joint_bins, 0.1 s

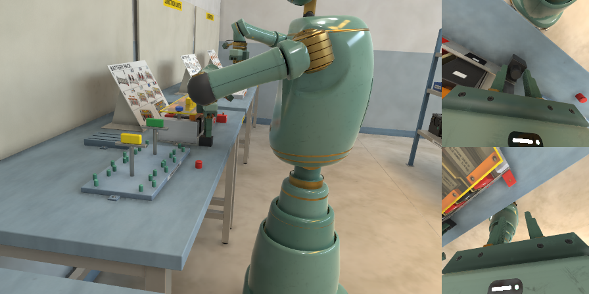R joints 112 88 -91 130 144 -125 106, 326 -380 230, -1 0 -100, -32 -95 0, 40. L joints 74 14 -87 103 106 -113 -34, 386 3 51, 0 0 -100, -35 94 0, 34. Torso joints 344. Base. Camera 153 1243 397, 14 -94 -30, -99 -16 5

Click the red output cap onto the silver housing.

128 128 128 128 128 128 128 92 129 128 128 128 129 128 128 79 128 128 128 128
